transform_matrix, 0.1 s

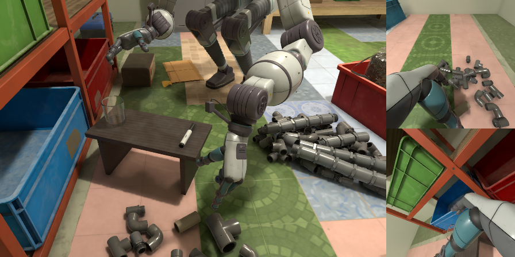R 735 -23 413, 68 71 -19, 67 -71 -22, 119, tips 21 -14 152, 30 130 154, 6 130 155. L 905 516 212, 21 -49 -85, -47 -81 35, 79, tips 22 12 152, 22 -121 155, 8 -54 93. Camera 1342 839 783, -62 -54 -58, -66 75 0
right matrix: 0.292 0.673 0.680 0.735 -0.026 -0.705 0.709 -0.023 0.956 -0.224 -0.189 0.413; gripper: 0.119; thumb: 0.021 -0.014 0.152; index: 0.030 0.130 0.154; middle: 0.006 0.130 0.155
left matrix: 0.856 -0.473 0.208 0.905 -0.329 -0.810 -0.485 0.516 0.398 0.347 -0.849 0.212; gripper: 0.079; thumb: 0.022 0.012 0.152; index: 0.022 -0.121 0.155; middle: 0.008 -0.054 0.093

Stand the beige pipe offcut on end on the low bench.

right matrix: 0.293 0.672 0.680 0.735 -0.025 -0.705 0.708 -0.022 0.956 -0.225 -0.189 0.413
left matrix: 0.852 -0.474 0.221 0.905 -0.328 -0.814 -0.480 0.514 0.407 0.336 -0.849 0.198; gripper: 0.067; thumb: 0.022 0.002 0.153; index: 0.022 -0.113 0.155
